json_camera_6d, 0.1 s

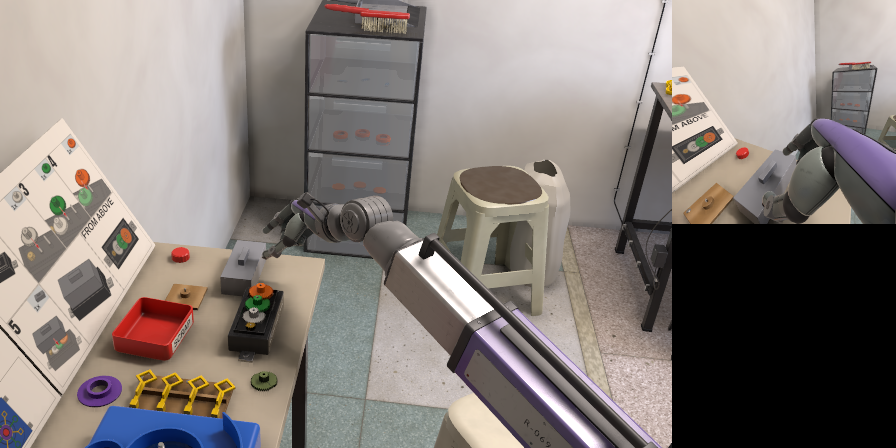R -120 29 1342, -75 56 35, -8 -60 80, 33, tips 15 12 122, 15 83 123, 6 36 87, -9 31 78, -18 32 70. Base. Camera 827, 3 -85 -52
{"arm": {"position": [-0.120, 0.029, 1.342], "rotation": [-0.653, -0.576, -0.491, -0.076, -0.596, 0.800], "gripper": 0.033, "thumb": [0.015, 0.012, 0.122], "index": [0.015, 0.083, 0.123], "middle": [0.006, 0.036, 0.087], "ring": [-0.009, 0.031, 0.078], "little": [-0.018, 0.032, 0.070]}, "base": [0.000, 0.000, 0.000]}

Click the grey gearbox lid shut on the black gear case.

{"arm": {"position": [-0.120, 0.024, 1.354], "rotation": [-0.574, -0.697, -0.430, 0.052, -0.555, 0.830], "gripper": 0.033, "thumb": [0.015, 0.012, 0.122], "index": [0.014, 0.083, 0.123], "middle": [0.006, 0.037, 0.087], "ring": [-0.009, 0.031, 0.078], "little": [-0.018, 0.032, 0.071]}, "base": [0.000, 0.000, 0.000]}
